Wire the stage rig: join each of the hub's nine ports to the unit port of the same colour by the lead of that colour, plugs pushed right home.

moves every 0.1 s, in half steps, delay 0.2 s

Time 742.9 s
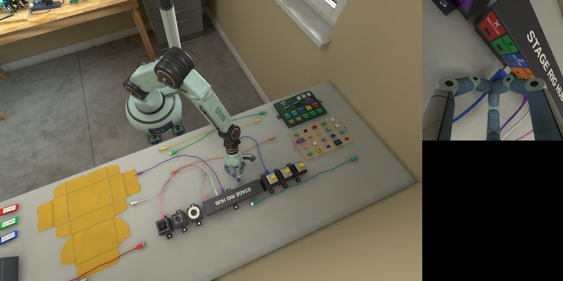C564 R520745319517582446424476440000t500491633i506503630m493506633e463624377

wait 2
R501508490499490494500
R503516485499484489500
R502512487501488493500
R504504491
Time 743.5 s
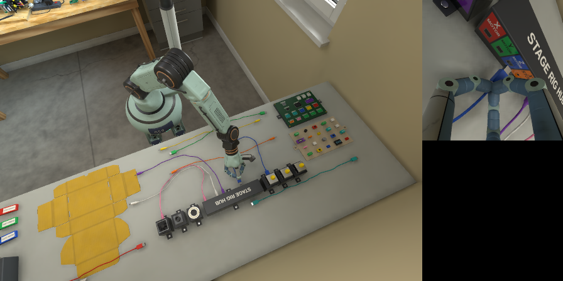C564 R521746318522581446426478437000t500491633i506503630m493506633e462624376

R505500493
R502500492
R503498489t500513491
R503498489
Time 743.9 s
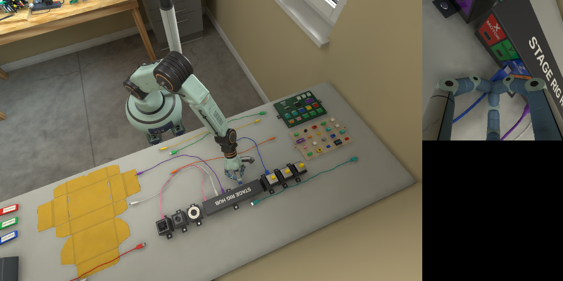C564 R522747316525581447428479434000t500491633i506503630m493506633e462625374

R502500492t500513490i487493489m517488484
R503500494t500515488i485492487m519487481
Rt500516487i483491485m521486479
Rt500517486i483490483m522485477
